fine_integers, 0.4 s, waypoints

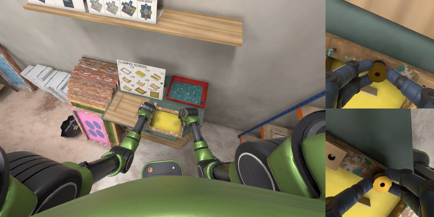R 447 -198 52, -18 -5 -98, -93 -32 19, 16, tips 0 -17 145, 12 16 146, -12 17 146. L 540 56 53, -5 1 -100, 100 -7 -5, 15, tips 0 16 145, 12 -18 146, -12 -15 146. Base. Head -5 62. Camera 98 -6 986, 47 -4 -88, -8 -100 0
44704,-19759,5169,24326,-17419,-1806,1567,0,-1664,14450,1152,1567,14573,-1151,1661,14610,53977,5576,5315,-22671,-21158,521,1514,0,1589,14465,1152,-1754,14600,-1151,-1517,14610,0,0,0,-811,10789

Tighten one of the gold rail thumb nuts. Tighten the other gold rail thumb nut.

44643,-19609,5619,27962,-9656,-909,2482,0,-2178,14469,1152,2091,14647,-1151,2211,14649,53986,5769,5409,-15878,-26764,768,2601,0,2250,14492,1151,-2399,14624,-1152,-2184,14637,4,-13,-4,-802,10791
